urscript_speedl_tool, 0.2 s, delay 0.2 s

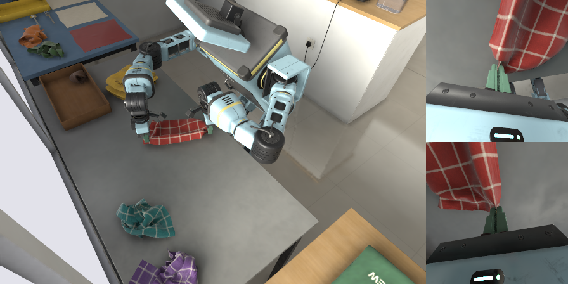R -281 890 780, -1 100 1, 20 1 -98, 2. L -13 890 826, 0 100 0, -19 0 98, 2. Base. Camera 954, 0 76 65, 100 0 0

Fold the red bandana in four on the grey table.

speedl(in_tool([-0.009, -0.007, -0.024, 0.00, 0.00, 0.04]), a=5) # right
rq_move(244) # right
speedl(in_tool([0.010, -0.003, -0.028, -0.01, 0.05, 0.04]), a=5) # left
rq_move(245) # left
set_base([0.000, 0.000, 0.00])
